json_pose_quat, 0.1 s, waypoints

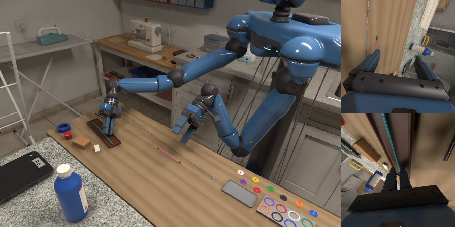R 780 8 878, 21 70 -68, -73 -36 -59, 13. L 495 205 964, 66 49 -57, 45 34 82, 94. Camera 718 875 1517, -22 -81 -54, -97 24 4
{"right": {"position": [0.780, 0.008, 0.878], "rotation": [0.392, -0.821, 0.410, 0.070], "gripper": 0.013}, "left": {"position": [0.495, 0.205, 0.964], "rotation": [0.210, 0.399, 0.790, 0.416], "gripper": 0.094}}

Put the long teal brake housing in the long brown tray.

{"right": {"position": [0.780, 0.008, 0.882], "rotation": [0.390, -0.822, 0.409, 0.067], "gripper": 0.014}, "left": {"rotation": [0.209, 0.399, 0.791, 0.414]}}
